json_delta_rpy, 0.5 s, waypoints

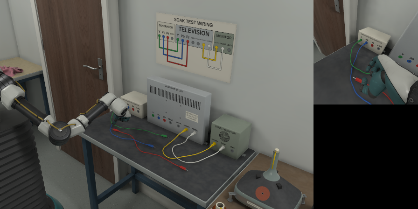R 518 -403 847, -7 42 -90, 97 24 3, 10, tips 18 29 106, 17 65 108, 7 43 74, -10 40 66, -21 39 60. Base. Camera -485 -1539 1703, 69 57 -44, 64 -77 0

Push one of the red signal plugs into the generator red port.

{"arm": {"position": {"x": 2.7, "y": 1.9, "z": -30.6}, "rotation": {"roll": -0.2, "pitch": -0.3, "yaw": 0.0}, "thumb": {"thumb_x": 0.0, "thumb_y": -0.1, "thumb_z": 0.0}, "index": {"index_x": 0.1, "index_y": 0.4, "index_z": -0.1}, "middle": {"middle_x": 0.0, "middle_y": 0.1, "middle_z": 0.2}, "ring": {"ring_x": -0.1, "ring_y": 0.0, "ring_z": -0.2}, "little": {"little_x": 0.2, "little_y": -0.1, "little_z": 0.0}}, "base": {"forward": 0.1, "left": 0.0, "turn_left": 0.0}}
